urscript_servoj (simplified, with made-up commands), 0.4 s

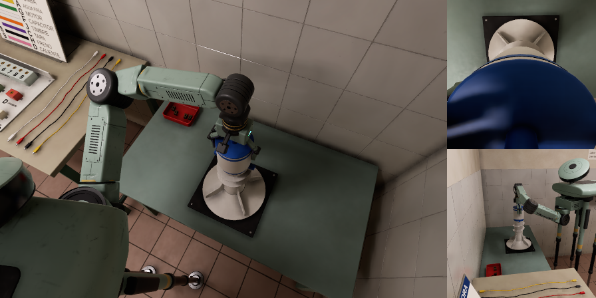R joints -6 114 69 106 61 102 93, 481 -340 370, 0 0 -100, -35 -94 0, 114. Torso joints 611. Base. Camera 129 -365 1029, 47 8 -88, 11 -99 -3
servoj([-0.1097, 1.9819, 1.2001, 1.8427, 1.0654, 1.7817, 1.6313])
rq_move(12)
set_torso([0.611])
set_base([0.000, 0.000, 0.0000])

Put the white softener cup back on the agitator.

servoj([-0.1074, 1.9906, 1.1923, 1.8309, 1.0583, 1.7917, 1.6341])
rq_move(0)
set_base([0.000, 0.000, -0.0002])
